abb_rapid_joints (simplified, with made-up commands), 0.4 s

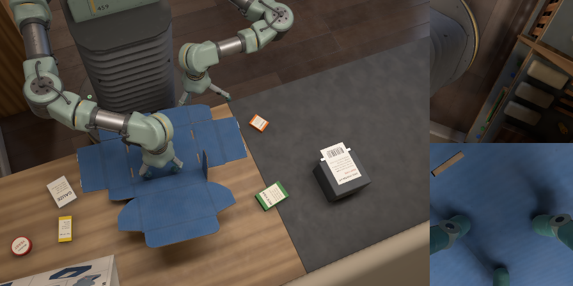R joints 92 11 -94 68 -120 105 92, 583 -36 857, 0 1 -100, -37 93 1, 67, tips 0 -42 147, 37 21 146, -35 20 146. L joints 75 40 -88 129 -141 117 106, 363 167 788, -3 6 -100, 55 84 4, 142, tips 0 109 127, 95 -55 129, -92 -53 133. Torso joints 276. Base. Camera 1010 -112 2024, -34 20 -92, 37 93 6
T_ROB_R: MoveAbsJ [91.5,10.6,-94.2,67.7,-119.9,104.6,92.4], v10, fine, tool0;
T_ROB_R: g_MoveTo 67.2;
T_ROB_R: Set_thumb [0.0,-42.1,146.6];
T_ROB_R: Set_index [36.6,20.5,146.2];
T_ROB_R: Set_middle [-35.4,20.3,146.5];
T_ROB_L: MoveAbsJ [75.1,40.0,-87.8,128.5,-141.1,116.6,106.2], v10, fine, tool0;
T_ROB_L: g_MoveTo 142.1;
T_ROB_L: Set_thumb [0.0,108.8,127.1];
T_ROB_L: Set_index [95.3,-55.2,128.7];
T_ROB_L: Set_middle [-92.1,-53.1,132.9];
Set_torso [275.8];
Set_base [0.0,0.0,0.0];

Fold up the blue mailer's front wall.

T_ROB_R: MoveAbsJ [90.4,10.4,-94.7,67.5,-120.4,103.7,92.6], v20, fine, tool0;
T_ROB_R: g_MoveTo 71.5;
T_ROB_R: Set_thumb [0.0,-42.2,147.0];
T_ROB_R: Set_index [36.6,21.7,147.4];
T_ROB_R: Set_middle [-39.4,23.4,147.4];
T_ROB_L: MoveAbsJ [77.3,38.6,-86.3,127.6,-139.0,118.5,106.4], v30, fine, tool0;
T_ROB_L: Set_index [95.7,-54.9,128.1];
T_ROB_L: Set_middle [-96.1,-55.3,128.3];
